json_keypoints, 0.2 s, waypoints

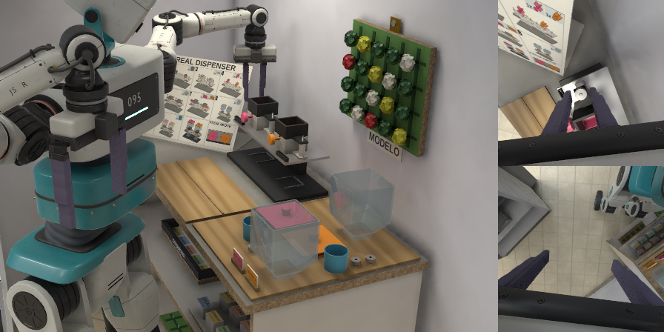R 301 -345 381, 0 0 -100, 0 100 0, 128. L 70 774 204, 0 0 -100, 84 54 0, 38. Base. Camera 968 -1177 908, -39 83 -40, 90 43 2
{"right": {"points": [300.9, -345.1, 500.5, 300.9, -419.2, 380.5, 300.9, -271.2, 380.5]}, "left": {"points": [70.0, 774.2, 323.8, 94.1, 789.5, 203.7, 45.6, 758.3, 203.9]}, "base": [0.0, 0.0, 0.000]}

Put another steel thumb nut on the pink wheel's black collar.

{"right": {"points": [300.9, -345.5, 500.4, 300.9, -419.5, 380.4, 300.9, -271.5, 380.4]}, "left": {"points": [71.2, 772.3, 354.8, 95.1, 787.8, 234.7, 46.8, 756.2, 234.9]}}
